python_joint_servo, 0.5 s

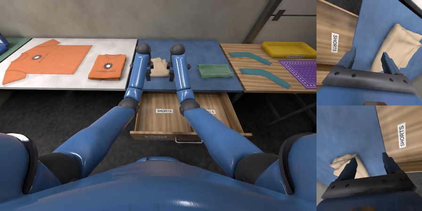R joints -11 49 73 -2 -108 -69, 710 -102 912, 24 1 -97, -95 18 -24, 75. L joints -13 51 70 -3 -107 -69, 717 78 912, 25 -1 -97, 96 16 24, 75. Torso joints 536. Base. Head 0 57. Camera 100 0 1448, 54 0 -84, 0 -100 0
right.servo_j([-0.193, 0.859, 1.275, -0.042, -1.893, -1.212])
right.gripper.move(0.075)
left.servo_j([-0.229, 0.888, 1.215, -0.051, -1.859, -1.204])
left.gripper.move(0.075)
torso.move(0.536)
base.move(0.000, 0.000, 0.000)
head.move(0.001, 0.999)

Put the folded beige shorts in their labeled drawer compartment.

right.servo_j([-0.191, 0.855, 1.288, -0.041, -1.900, -1.213])
left.servo_j([-0.232, 0.885, 1.226, -0.054, -1.865, -1.203])
base.move(0.057, 0.040, -0.006)
head.move(0.003, 0.999)
